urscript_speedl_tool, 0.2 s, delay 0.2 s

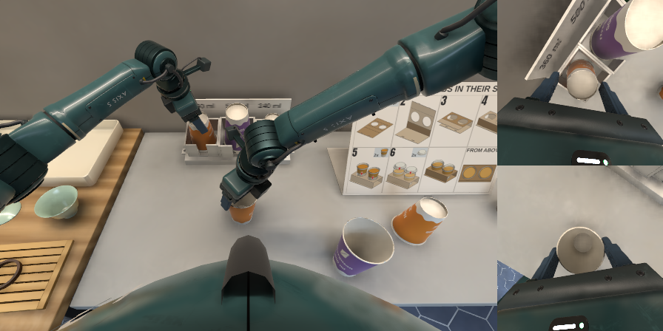R -20 451 310, -22 95 20, 71 1 70, 79. L -142 397 527, 18 92 35, 43 24 -87, 76. Base. Head 0 49. Camera 553, 0 75 66, 100 0 0

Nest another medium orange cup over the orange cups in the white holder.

speedl(in_tool([0.003, -0.001, -0.015, 0.00, 0.00, 0.00]), a=5) # right
rq_move(81) # right
speedl(in_tool([0.013, 0.001, -0.067, 0.00, 0.00, 0.00]), a=5) # left
rq_move(79) # left
set_base([0.000, 0.000, 0.00])
set_head([0.00, 0.00])
